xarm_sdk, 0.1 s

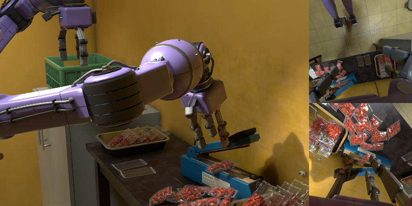R 744 -197 194, 36 16 -92, -40 92 0, 44. L 467 140 373, 0 0 -100, 0 100 0, 128. Camera 131 -1220 586, 38 89 -24, 92 -40 -2
right.set_servo_cartesian([743.6, -197.0, 194.1, -179.9, 23.2, -156.2])
right.set_gripper_position(293)
left.set_servo_cartesian([467.5, 140.4, 373.5, -180.0, 0.0, -180.0])
left.set_gripper_position(850)

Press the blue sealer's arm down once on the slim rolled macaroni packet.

right.set_servo_cartesian([759.0, -204.0, 234.7, -180.1, 23.1, -156.2])
right.set_gripper_position(67)
left.set_servo_cartesian([467.7, 140.2, 373.7, -180.0, 0.0, -180.0])
